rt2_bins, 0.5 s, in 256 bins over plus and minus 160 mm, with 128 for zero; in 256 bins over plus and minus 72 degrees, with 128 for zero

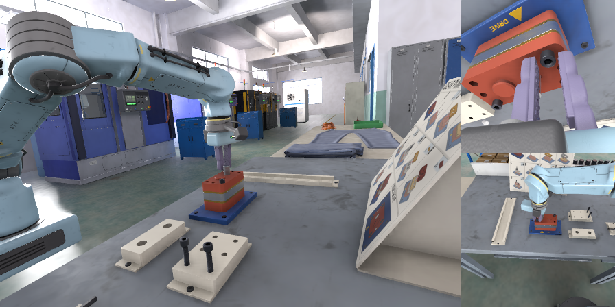R 359 -478 99, 0 0 -100, 97 -25 0, 17. Camera -171 -785 237, 87 46 -18, 45 -89 -8

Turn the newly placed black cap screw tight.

0 129 127 126 128 128 152 196
